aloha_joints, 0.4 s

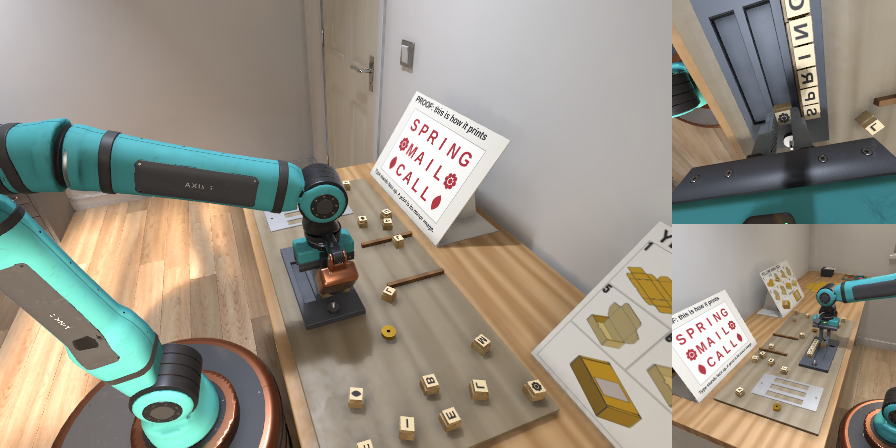R joints -6 -20 127 0 73 83, 438 42 870, 0 0 -100, 97 24 0, 19. Camera 424 -503 1419, 6 81 -58, 100 -9 -2
[-0.110, -0.346, 2.220, 0.001, 1.266, 1.440, 0.17]

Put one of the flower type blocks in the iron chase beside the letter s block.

[-0.110, -0.346, 2.223, 0.001, 1.262, 1.439, 0.31]
